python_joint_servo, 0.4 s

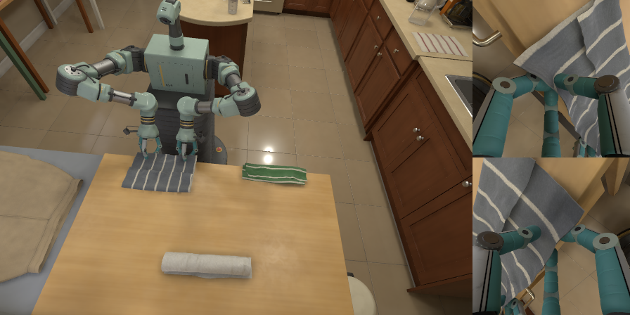R joints 112 20 -118 136 -150 92 95, 454 -77 872, 57 0 -82, -82 0 -57, 25, tips 0 -23 145, 16 9 144, -17 10 144. L joints 110 25 -116 137 -152 95 90, 453 97 872, 56 0 -83, 83 0 56, 1, tips 0 13 140, 5 -3 138, -6 -3 138. Torso joints 257. Base. Camera 1109 313 1848, -58 1 -82, -8 99 7
right.servo_j([1.958, 0.345, -2.067, 2.367, -2.613, 1.606, 1.664])
right.gripper.move(0.025)
right.move_thumb(0.000, -0.023, 0.145)
right.move_index(0.016, 0.009, 0.144)
right.move_middle(-0.017, 0.010, 0.144)
left.servo_j([1.916, 0.432, -2.026, 2.398, -2.653, 1.664, 1.575])
left.gripper.move(0.001)
left.move_thumb(0.000, 0.013, 0.140)
left.move_index(0.005, -0.003, 0.138)
left.move_middle(-0.006, -0.003, 0.138)
torso.move(0.257)
base.move(0.000, 0.000, 0.000)

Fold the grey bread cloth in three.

right.servo_j([1.969, 0.358, -2.048, 2.356, -2.569, 1.591, 1.636])
right.gripper.move(0.020)
right.move_thumb(0.000, -0.019, 0.147)
right.move_index(0.014, 0.008, 0.146)
right.move_middle(-0.015, 0.009, 0.146)
left.servo_j([1.927, 0.445, -2.005, 2.388, -2.610, 1.650, 1.550])
left.gripper.move(0.002)
left.move_thumb(0.000, -0.003, 0.134)
left.move_index(-0.011, 0.006, 0.128)
left.move_middle(0.012, 0.007, 0.127)
